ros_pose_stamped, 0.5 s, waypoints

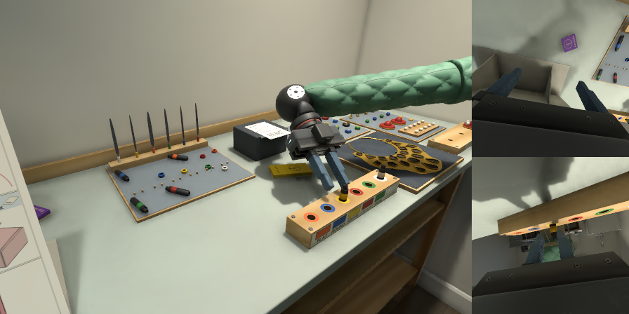R 554 -242 66, -81 24 -54, -26 -96 -3, 26. L 818 332 237, 0 0 -100, 0 -100 0, 110. Base. Camera 297 182 349, 73 -52 -45, -58 -81 -1
right_pose: {position: {x: 0.5536, y: -0.2416, z: 0.0661}, orientation: {x: -0.870, y: 0.108, z: 0.475, w: 0.077}}
right_gripper: {position: 0.0263}
left_pose: {position: {x: 0.8180, y: 0.3321, z: 0.2374}, orientation: {x: -1.000, y: 0.000, z: 0.001, w: 0.001}}
left_gripper: {position: 0.1100}
base: {forward: 0.0000, left: 0.0000, turn_left: 0.000}

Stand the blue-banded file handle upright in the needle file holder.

right_pose: {position: {x: 0.6810, y: -0.1356, z: 0.0725}, orientation: {x: -0.969, y: 0.046, z: 0.207, w: 0.126}}
left_pose: {position: {x: 0.8183, y: 0.3329, z: 0.2369}, orientation: {x: -1.000, y: 0.000, z: 0.001, w: 0.001}}
